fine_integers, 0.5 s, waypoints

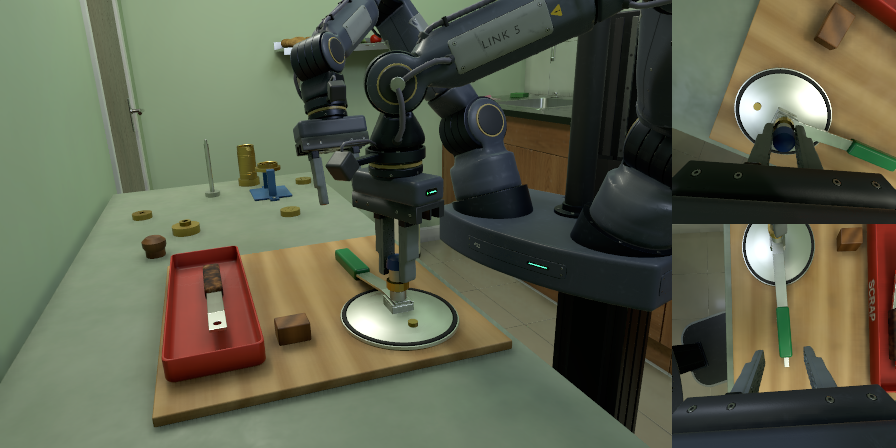R 474 -98 128, 8 33 -94, 97 -25 0, 48. L 530 106 82, 1 0 -100, 8 -100 0, 26. Base. Camera 908 566 332, -51 -80 -30, -83 55 -6
47429,-9816,12753,-22965,-17785,-3961,4798,53007,10586,8166,31359,1229,151,2560,0,0,0

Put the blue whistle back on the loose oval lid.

47512,-9796,12769,-22966,-17784,-3952,4798,52917,10630,8688,31377,1220,35,0,-6,-3,-1
